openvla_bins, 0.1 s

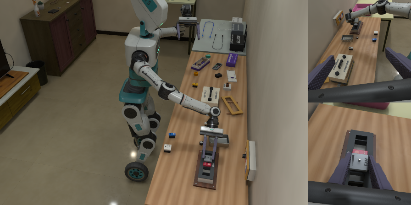R 306 308 1711, -16 97 -19, -97 -13 19, 42. L 245 -456 2134, 3 92 -40, -100 0 -7, 128. Base. Camera 1339, -2 -81 -59

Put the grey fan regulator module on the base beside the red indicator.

128 132 131 128 128 128 64 128 128 128 128 128 128 255 128 128 128
